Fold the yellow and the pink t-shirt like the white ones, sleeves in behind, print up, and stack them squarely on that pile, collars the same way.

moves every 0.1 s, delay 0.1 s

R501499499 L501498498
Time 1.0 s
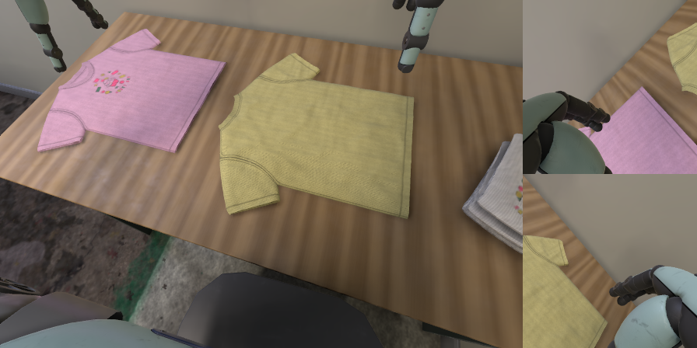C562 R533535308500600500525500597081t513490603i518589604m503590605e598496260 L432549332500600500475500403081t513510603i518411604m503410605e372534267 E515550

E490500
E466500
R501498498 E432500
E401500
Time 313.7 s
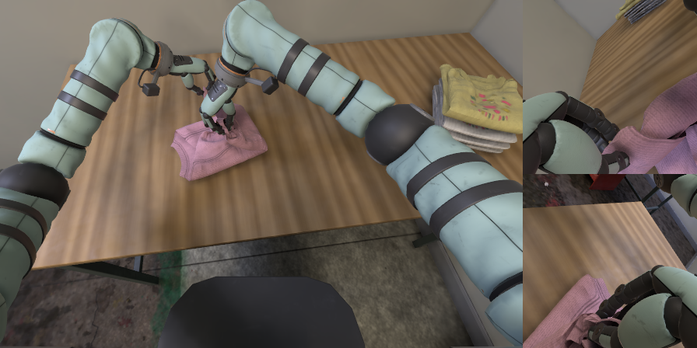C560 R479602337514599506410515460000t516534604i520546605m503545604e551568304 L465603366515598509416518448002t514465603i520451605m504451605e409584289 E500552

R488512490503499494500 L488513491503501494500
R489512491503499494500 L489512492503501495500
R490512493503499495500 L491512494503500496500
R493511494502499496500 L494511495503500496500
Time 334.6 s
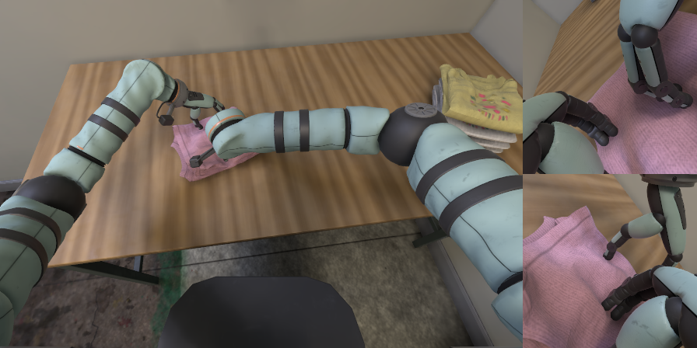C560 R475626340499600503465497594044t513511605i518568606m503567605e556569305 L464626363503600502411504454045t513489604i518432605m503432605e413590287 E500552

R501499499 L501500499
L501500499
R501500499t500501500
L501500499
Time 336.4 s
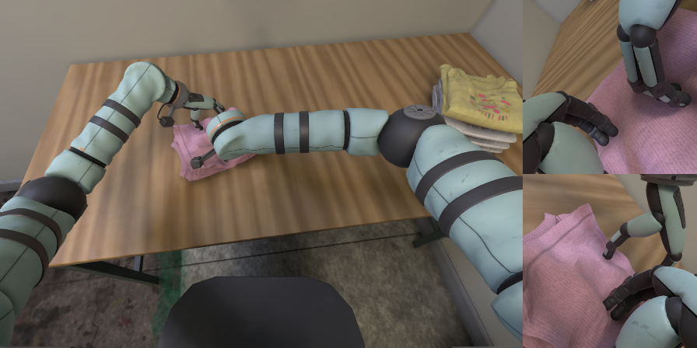C560 R475627340499600503465497594044t513511604i518568605m503567605e556570305 L464627363503600502412504453044t513489604i518433605m503432605e413591287 E500552

R503499501500498500500t500500501 L502501499500498500500
R505499501500497500500i500500501 L502500499500497500500m500500501
R506499501501496500500t499501501 L503500500500496500500
R507499502501495500500 L503500500500495500500i500499500
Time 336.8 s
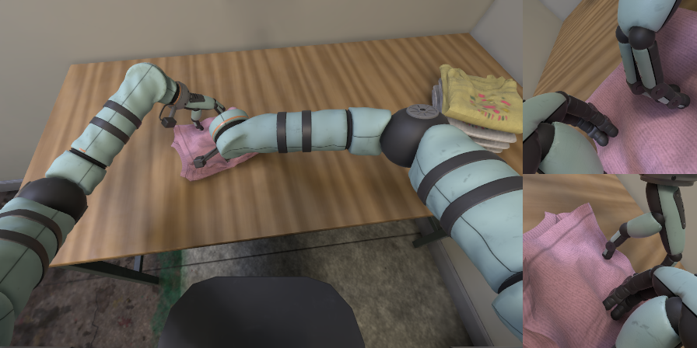C560 R476627341499600503463497593045t513510604i518568605m503568605e558569305 L464627363503600502413504451044t512489604i518433605m503433605e413591287 E500552

R509500503500495501500i500499500 L504500499500494500500
R510500503500494501500 L505500500500493500500t501499501
R511499503500493500500 L505501500500493500500m500499501
R511499503500492500500 L506500499500492500500t502499501i501499500
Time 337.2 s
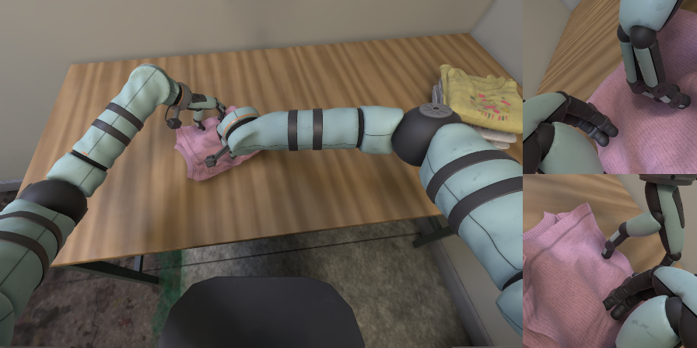C560 R479627342498600504455496589044t513511605i518568606m503568605e563569305 L465627364503600502418504444044t512490604i518433605m504433605e413592286 E500552

R512499504500492500500t498500500 L506500499500492500500m500498500
R512500505500492500500 L506501499500491500500
R512499505500491500500i499499499 L507501499500490500500t502498500i500499500
R514499505500490500500t499499499m500500499 L507501499500490500500
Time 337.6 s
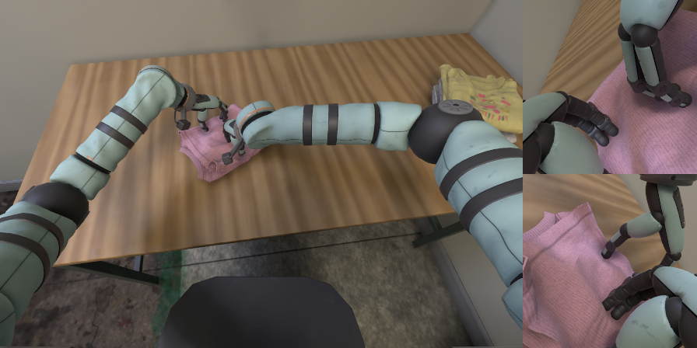C560 R484627344498600503445496583043t513512605i518568606m503568605e568567305 L467627364503600502425503434045t512490605i518432605m504433605e413593285 E500552

R514499505500490500500 L508501499500490500500
R513499506500490500500t499499500 L508500499500490500500
R513499507500490500500t499499500i500501500 L508500498501490500500t503499499
R514499506500489500500i501501500m500500501 L508501498501489500500
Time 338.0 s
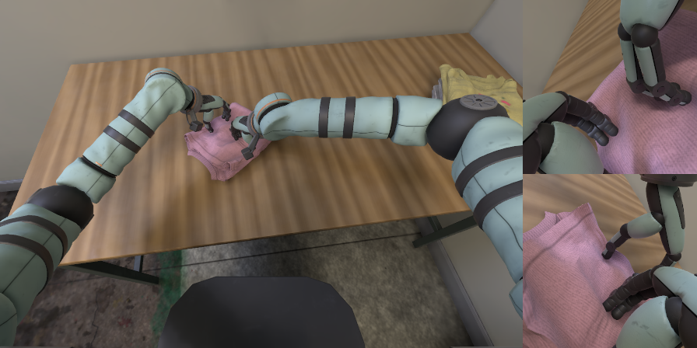C560 R488627346498600503434496575043t512511604i517567605m504568604e574565305 L470627364502600502434503425044t512489605i518432605m504432605e415595285 E500552

R514499505500489500500 L508501498500489499500i499500500
R514499506500489500500 L508500497500489499500t502499500
R513499506500489500500 L509500497500488500500
R513499506500489500500i500500501m500499500 L509501498500488500500
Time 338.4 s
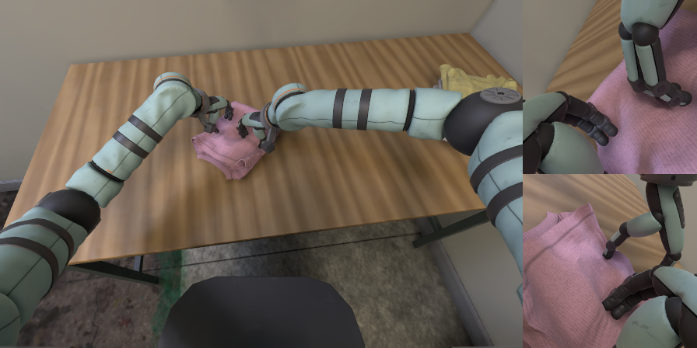C560 R495627349498600502421497562044t512511604i518568605m504568605e578561305 L473627363502600503449504414044t513488604i517432605m503432605e417597284 E500552

R513499506500489500500t500500501 L509500497500489500500
R512499506500489500500 L509500497500489500500t502500501
R511499506500490500500 L509500497500489500500i501500500
R511500506500490500500 L509500497500490500500m500500501
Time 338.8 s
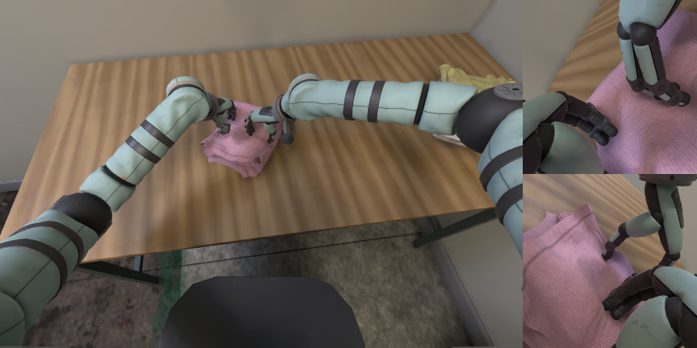C560 R500627352497600502412497548044t512511605i518568606m504568605e581560304 L476627363501600503464503407044t513488604i517432605m503432605e422599283 E500552

R511499506500490500500 L509501497500490500500t502501500
R511499505500490500500 L509501497501490500500
R510500505501491500500 L509500497501491500500
R509500505501491500500t500499499i500500499 L509500496500491500500
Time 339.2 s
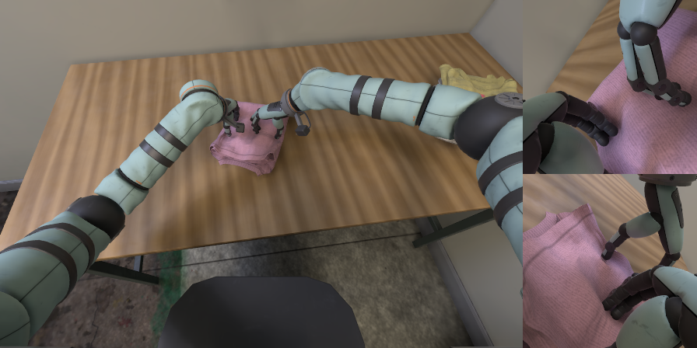C560 R505627355497600501406497534044t513511605i518568606m504568605e582563303 L480627362500600504479504402044t513489604i518432605m503432606e427601283 E500552

R508499504500492499500 L508501497500491500500
R508499504500493500500 L507501497500492500500t501501500i500501500
R507499504500493500500 L507500497500493500500m500500499
R506500503500493500500 L506501497500493500500
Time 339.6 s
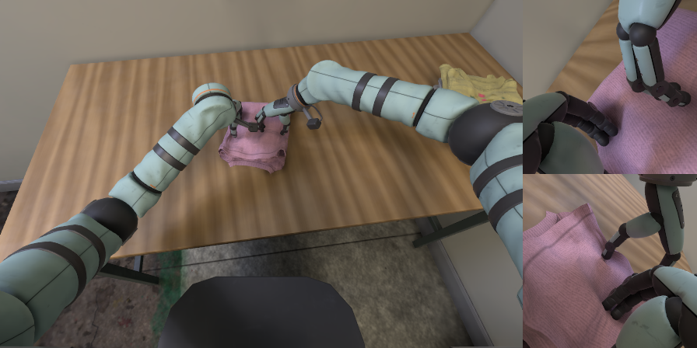C560 R508627358497600501403496522044t513511604i518568605m504568605e581566303 L483627361500600504491504400044t513489604i518432605m503432606e432603282 E500552

R505499502500494500500 L506501497500494500500
R505499502500496500500 L505500498500495500500
R504499502500497500500 L505500498500496499500t502501501e504498502
R503499501500497500500 L503501498500497499500e499497504
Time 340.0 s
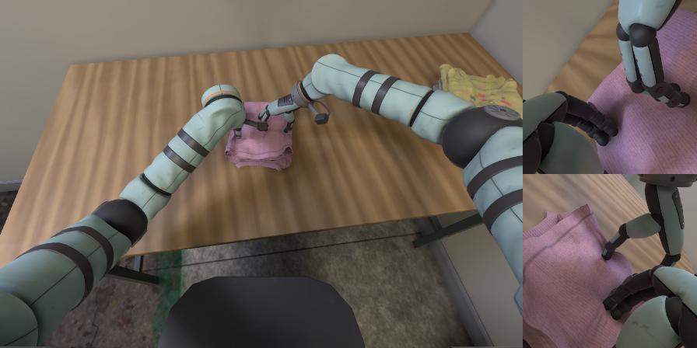C560 R510627359496600500401496514044t513511604i518568605m504568605e580567303 L485627360499600504499504400044t512489604i518432605m503432605e436603282 E500552

R502499500 L502501499500498500500i500500501m500500501e497496504
R501499500501499499500t500500501 Le498496504
hold
Lt503501500
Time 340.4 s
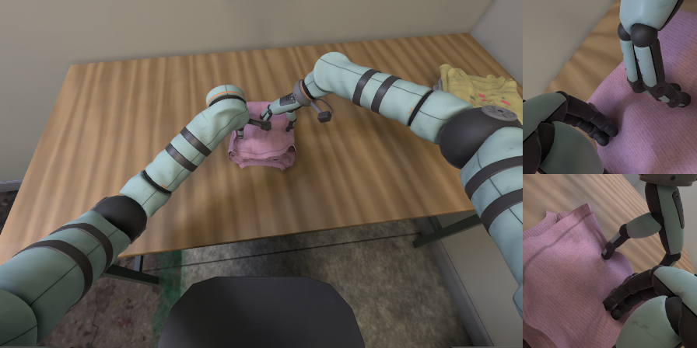C560 R512627360496600500401496511044t513511604i518568605m504568605e579568303 L486627360500600503503503400044t512489605i518432606m503432605e436602283 E500552

Rm499500499
Li500500499
hold
hold
Ri500500501 Lt503501500m500499500
Rm501500501
Rt499499499
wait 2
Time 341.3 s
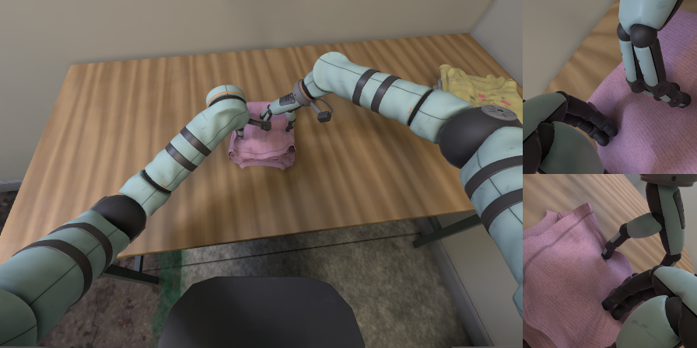C560 R512627360497600501401497510044t513511605i518568606m503568605e579568303 L486627360500600503503503400044t513489605i518432605m503432605e435602284 E500552

Lt502500499
Rt499500500
Lm500499500
hold
Ri499499499 Lt502500501
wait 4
Rt500500501
Ri501501501 Li500500501
hold
hold
Rm499500500
hold
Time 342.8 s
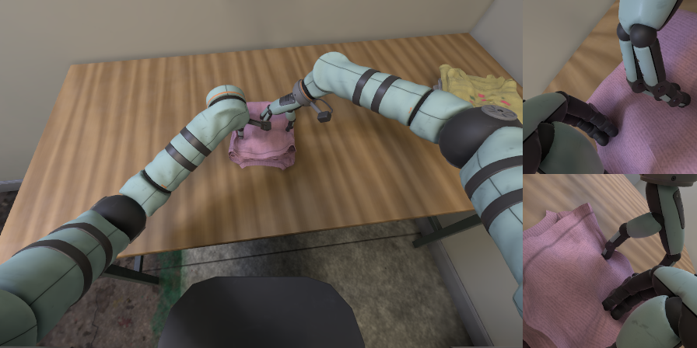C560 R512627360497600501401497510044t513511605i518568606m503568605e579568303 L486627360500600503503503400044t513489604i518432606m503432605e435602284 E500552

Lm501500500
Li500500499
Rt500500499
Ri500500499
Rm501500499
Lm499500500
Rm501500500 Lt501500501
Rt500499500
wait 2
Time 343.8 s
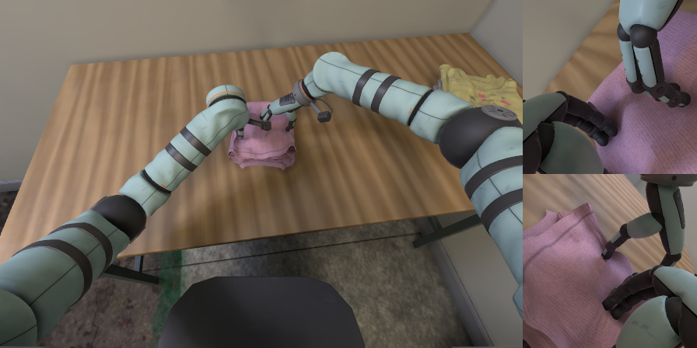C560 R512627360497600501401497510044t513511604i518568605m504568605e579568303 L486627360500600503503503400044t513489605i518432605m503432605e435602284 E500552

hold
Rm499500500
Ri500500501 Lt502501499
hold
Rt500500501 Lm500500501
Li500500501
Rm500500501 Lt502500500
Lm501500500
hold
Rm501500500
hold
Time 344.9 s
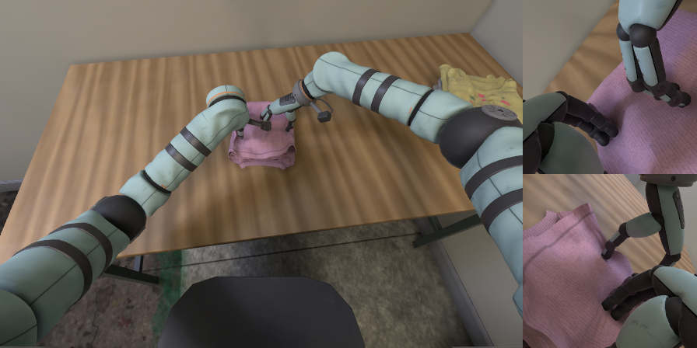C560 R512627360497600501401497510044t513511605i518568606m504568606e579568303 L486627360500600503503503400044t513489604i517433606m504433605e435602284 E500552

Ri500500499 Li500500499
Rt500499499 Lt502500501m500499500
Li501500499 B499500500
Rm500500499 B498499501
B497498501
B496498501
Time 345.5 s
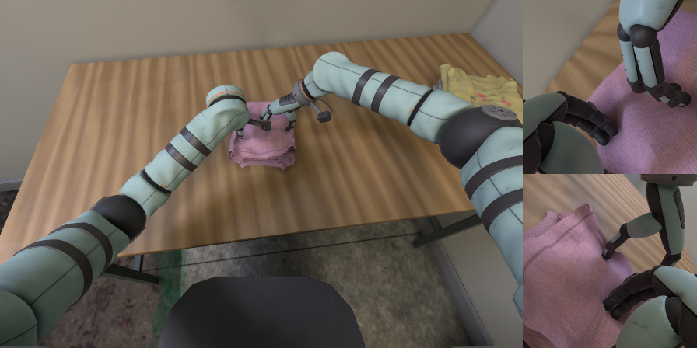C560 R512627360497600501401497510044t513511604i518568605m504567605e579568303 L486627360500600503503503400043t513488605i518432605m504432605e435602284 E500552

Ri500500501 Lm499500500 B495498501
Rm499500500 Li500501501 B494497502
Rt500500501 Lt501503500 B493496502
Li499501501m500501500 B492496502
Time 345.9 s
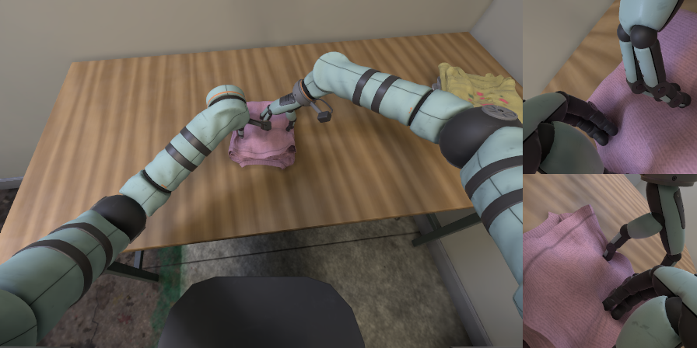C560 R512627360497600501401497510044t513510604i518568606m503568605e579567303 L486627360500600503503503400043t513487605i518432605m503432605e435602284 E500552

Lt501504500 B492496503
Rt500501500 L500501498 B492495503
B491495503
Lt500504500i500501499 B491495503
